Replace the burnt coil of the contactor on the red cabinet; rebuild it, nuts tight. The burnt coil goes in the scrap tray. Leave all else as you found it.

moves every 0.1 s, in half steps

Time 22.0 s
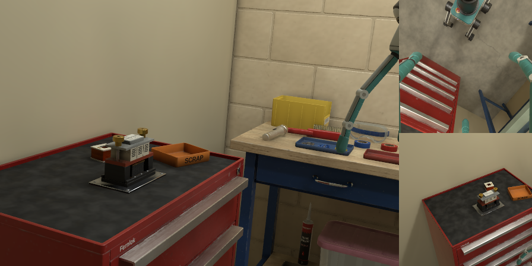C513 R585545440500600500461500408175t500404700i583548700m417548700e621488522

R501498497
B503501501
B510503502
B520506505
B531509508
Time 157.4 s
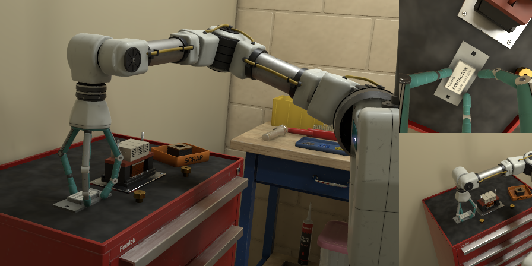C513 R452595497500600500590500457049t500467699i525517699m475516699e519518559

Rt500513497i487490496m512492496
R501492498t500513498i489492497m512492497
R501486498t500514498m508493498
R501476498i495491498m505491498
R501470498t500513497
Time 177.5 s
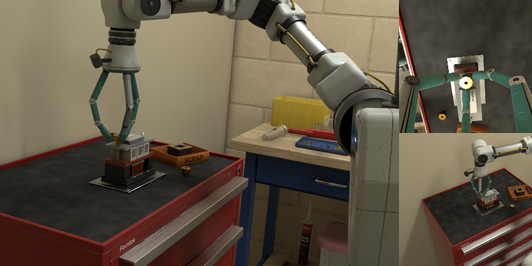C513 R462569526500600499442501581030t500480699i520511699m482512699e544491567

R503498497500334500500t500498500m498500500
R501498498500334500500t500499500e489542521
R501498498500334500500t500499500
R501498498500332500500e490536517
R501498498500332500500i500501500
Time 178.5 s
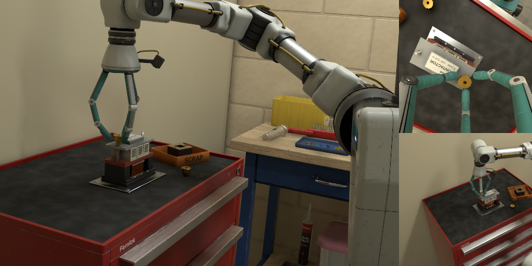C513 R462570526501600500469500405033t500477699i520512699m481512699e540506574

R501498498500334502500e495532512
R501498498500332500500
R501498498502332500500e492530508
R501498498502334500500
R501498498500334500500e494528508
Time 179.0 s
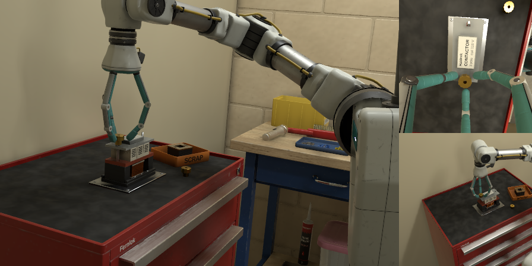C513 R462570526500600500571500429033t500477699i520512699m481512699e538511575

R501498498500334500500
R501498498500334500500e496528507
R501498498500334500500
R503498497500342500500e495524505
R501498498500382500500
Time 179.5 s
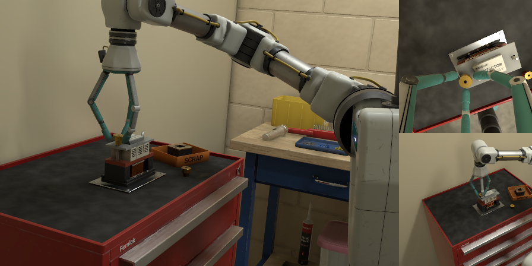C513 R462570526500600500598500520033t500477699i520512699m481512699e537516576

R501498498500430502500
hold
hold
R503498497500496500500
hold
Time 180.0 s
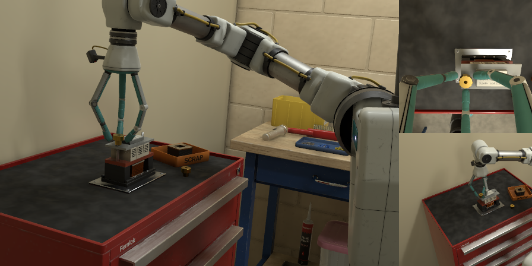C513 R462570526499600500582501557033t500477699i520512699m481512699e537518576

hold
hold
R501498498t500503500i498498500m502498500
Rt500505500i496497500m504497500
hold
R501498498500504500500t500505500i496498500m504498500
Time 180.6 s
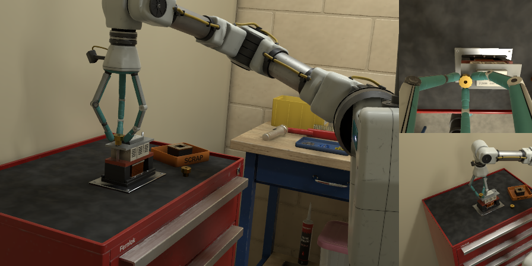C513 R462570526500600500582501558024t500482699i516509699m484509699e537518576

R501498498500516500500t500502499i497498499m503498499
R501498498500536500500t500508498i490494497m509495497
R501498498500576500500t500510496i486492495m513492495e504488499
R501498498500614500500t500510497
R501498498500644500500i488494496
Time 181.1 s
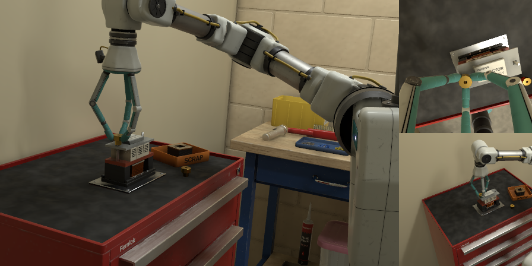C513 R462570526500600500598500521019t500484699i514508699m487508699e537516576

R501498498500658500500e507476496
R501496498500664500500m511492496
R503496497500666500500
R503498497500666500500e509474496
R503498497500666500500
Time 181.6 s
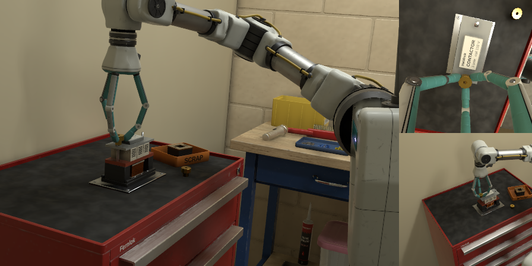C513 R462570526500600500565500424019t500484699i513508699m486508699e539512576

R503496497502666500500t500510497i488493495m512492495
R503498497500666500500t500512496i486492494m514490494e506474492
R503496497500666500500t500513496i485490494m516489494
R503496497500666500500t500514496i484490494m517489493e510466489
R503496497500666500500
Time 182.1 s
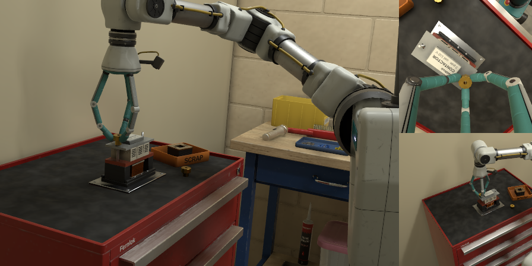C513 R462570526500600500462500408018t500484699i513508699m486508699e540506574

R503496497500666500500
R503496497500666500500e510470489
R503496497500666500500i485488493
R503496497500666500500e511464485
R503496497500664500500
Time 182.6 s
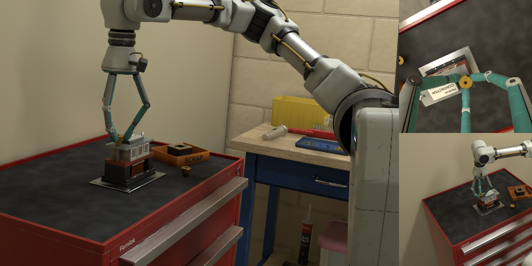C513 R462570527501600500400501492018t500485699i513508699m487509699e542500571

R503496495500664500500e512462483
R503496495500666500500i484489493m516487493
R503496495500666500500e511460479
R503496495500666500500
R503496495500666500500e512458474
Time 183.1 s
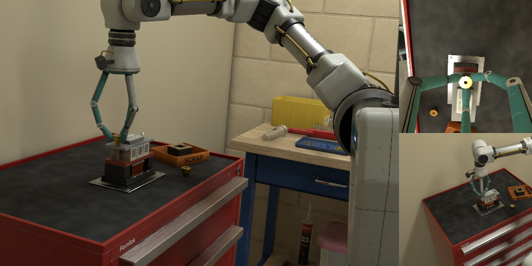C513 R462570527501600500438501578018t500485699i514508699m487509699e544492568

R503496495500666502500
R503496495500666502500e513454468
R503496495500658500500
R503496497500616500500
R501496498500570500500
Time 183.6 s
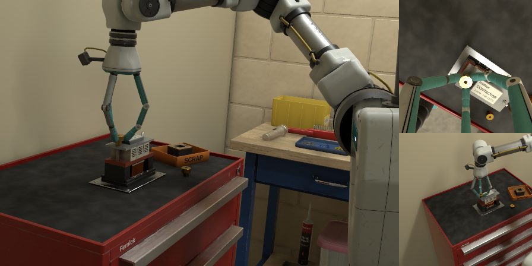C513 R462570526500600499541501591018t500485699i514508699m487508699e546484562

hold
Rt500513495i482489493m514487493
hold
hold
R501494496500496500500t500510497i487492495m511490495
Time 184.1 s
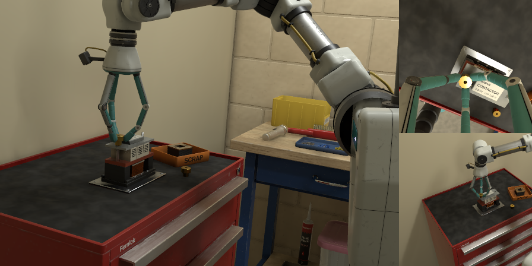C513 R462570527500600499549501587018t500484699i514508699m487508699e547483561

R501494496500484500500t500504499i496497498m504497498
R501494496500442500500t500499500i501500500m500501500e495516514
R503494495500398500500i501500500m499501500
R503494495500360500500t500498500i502500500m499501500
R503498497500342500500t500498500i502500500m498501500e488550536
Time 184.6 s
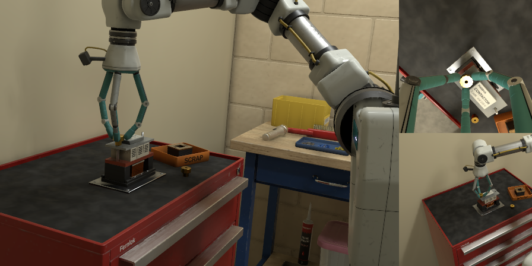C513 R462570526500600499509501600023t500483699i516510699m485509699e546486564

R502500500500334500500t500496500i503501500m497502500
R502498500500332500500t500497500e489548530
R501498498500332500500m498501500
R501496498500332500500t500499500m498501500e489542523
R501498498500332500500
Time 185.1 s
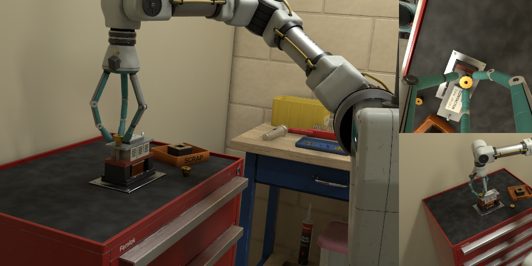C513 R462570526501600500415501553030t500479699i519511700m482511699e543495569

R501498498500332500500t500499501e488540519
R501498498500332500500i501501500m499500500
R501498496500332500500e489536515
R501498498500332500500
R503498495500330500500
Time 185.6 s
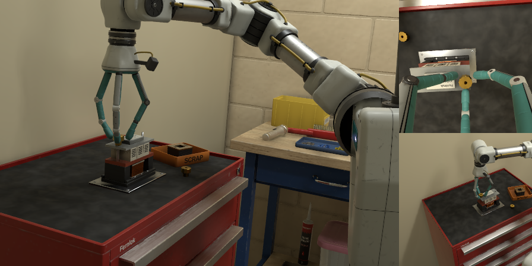C513 R462570526500600500421500439033t500478700i520512700m480511699e541502572

R503496497500330500500e491534513
R501498498500330500500
R501498498500332500500
R501498498500332500500e492532510
R501498498500332500500
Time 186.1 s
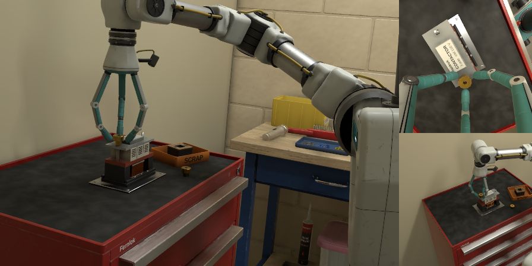C513 R462570526500600500521500402033t500478700i520512700m480511699e539509575

R501496498500332502500e494526508
R503496495500332502500
R503498497500332500500e494528508
R501498498500332500500
R501498498500332500500e493528506
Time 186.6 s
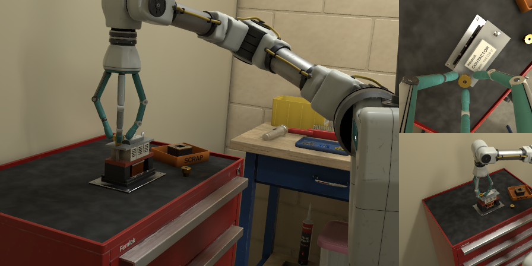C513 R462570526500600500597500475033t500478700i520512700m480511699e538514576

R501498498500330500500
R501498498500338502500e495524505
R501496498500380502500
hold
R503496497500470500500
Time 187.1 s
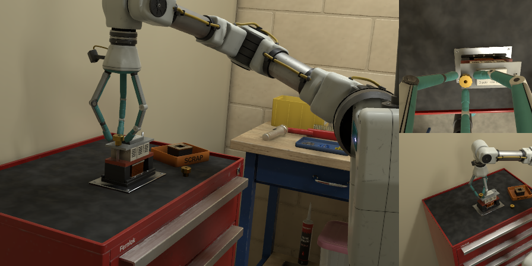C513 R462570526499600500583501555033t500478700i520512700m480511699e537517576

R501498498
hold
hold
hold
Rt500504500i497498500m502499500
R503500497t500506500i495497500m504498500
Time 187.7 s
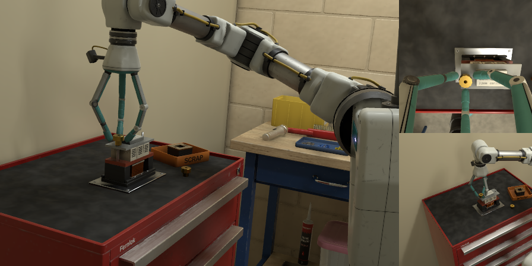C513 R462570526500600499582501557030t500480700i519511700m481511699e537518576

Rt500506500
R501500498500502500500i495497500m504498500
R501498498500516500500t500502499i498499499m501500500
R501498498500536500500t500507497i492496497m506496498
R503498497500576500500t500512496i487493495m511493496
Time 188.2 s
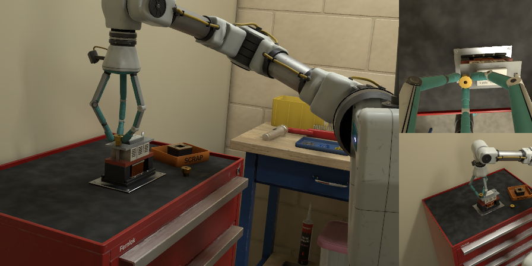C513 R462570526500600499587501549020t500484699i515508699m486508699e537518576

R503498495502614500500t500508498i492495497m506496498e506484499
R503496497502644500500t500508498i490495497m507495498
R503496495502658500500t500510497i488494496m508494497e507476496
R503498497500664500500t500512496i486494495m510493496
R503496497500664500500t500513496i484493494m512492495e510478498
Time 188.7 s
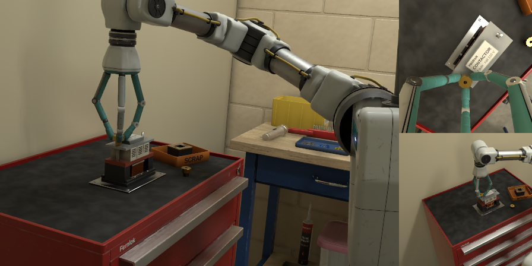C513 R462570526500600500591500458019t500484699i515508699m487508699e538514576

R503496497500666500500t500515495i482492493m514491494
R503496497500666500500i482491493m515491493e509470494
R503496495500666500500
R503496495500666500500m516491493e510466491
R503496495500666500500t500512496i486492495m513492495
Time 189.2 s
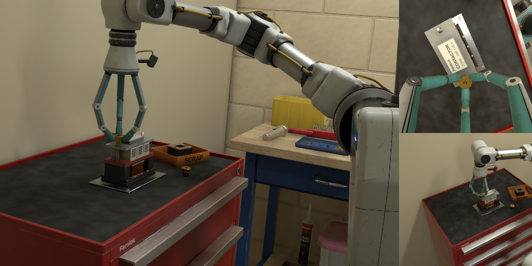C513 R462570527500600500515500401018t500484699i514508699m486508698e539509575

R501496496500666500500t500514495i484491494m515491494
R503496497500666500500m516490493e508472492
R503496497500666500500i483491493
R503496497500666500500e510468489
R503496495500666500500t500509498i489494496m511493496
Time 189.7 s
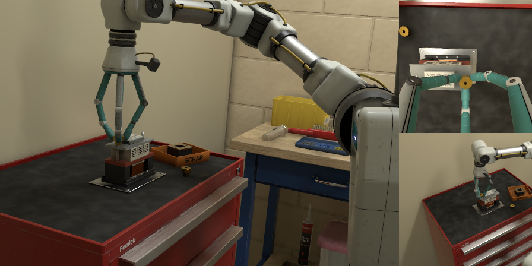C513 R462570527500600500419500441018t500485698i514508699m486508698e541503573

R501496498500666500500i488494496m512492496e511464485
R501496498500666500500i489494496
R501496498500666500500i488494496m511492496
R501496498500666500500e510464483
R503496497500666500500
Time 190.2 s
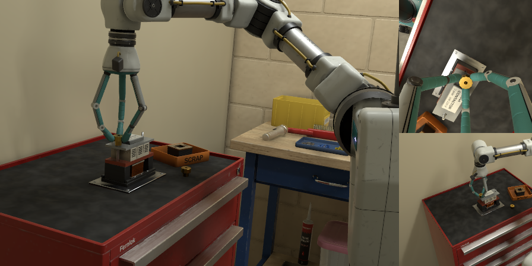C513 R462570526500600499411501545019t500485699i514508699m486509699e543496570

R503496497500666500500e513456476
R503496497500664500500
R503496497500664500500t500509497i486493495m512491495
R503496497502666500500t500511496i484492494m514490494e511458469
R503496497502658500500t500512496i482491493m516489493
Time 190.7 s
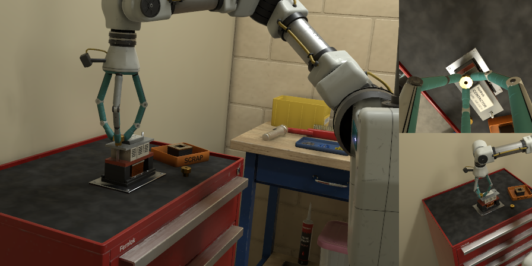C513 R462570526500600499509501600019t500485699i515508699m487509698e545488565

R503496497502618500500t500513495i480491492
R503496497500570500500
hold
hold
hold
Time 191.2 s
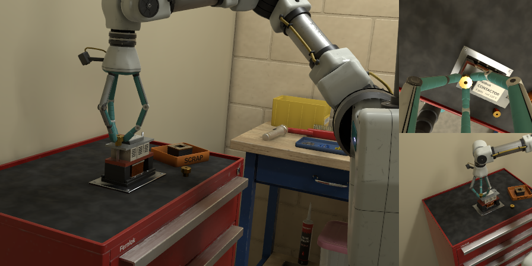C513 R462570526500600499549501587018t500485699i514508699m487508698e546484561

hold
R503494497500494500500t500510497i485494495m512492495
R503492497500484500500t500503499i495498499m504497499
R503492497500444500500t500499500i501500500m499500500e495516514
R503494497500402500500t500499500i501500500m499501500e493528522
R503494497500366500500t500499500i502501500m499501500
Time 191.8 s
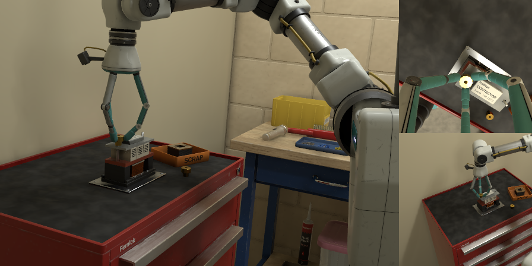C513 R462570526500600499529501596022t500483699i516509699m485509699e546485563

R501498498500350500500t500498500m498502500e487546532
R501500498500344500500t500497500i503502500m497502500
R501498498500342500500e488544528
R501498498500340500500t500497500
R501496498500340500500m498501500
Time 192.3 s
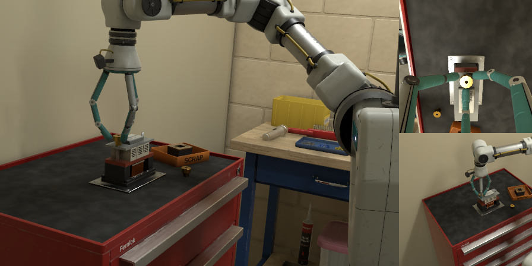C513 R462570526500600499443501582029t500480699i519511700m483511699e544493568

R501498498500340500500m498500501e489542521
R501498498500340500500t500499500m498500501
R501498498500340500500e490538517
R501498496500340500500
R501498498500340500500e491534514
